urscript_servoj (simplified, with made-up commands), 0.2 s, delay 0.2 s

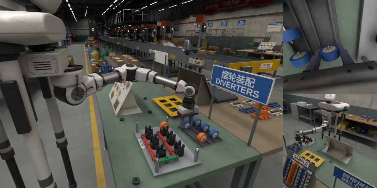R joints -37 94 102 82 85 80 41, 829 -23 31, 0 2 -100, -100 -10 0, 49. Torso joints 681. Base. Camera 350 -702 534, 27 89 -36, 96 -29 -1
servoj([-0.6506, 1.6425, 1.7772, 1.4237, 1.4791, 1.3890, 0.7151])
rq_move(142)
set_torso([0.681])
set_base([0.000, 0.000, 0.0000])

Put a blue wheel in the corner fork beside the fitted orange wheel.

servoj([-0.6559, 1.6619, 1.7594, 1.4291, 1.4606, 1.4075, 0.7170])
rq_move(165)
set_base([0.000, 0.000, 0.0001])
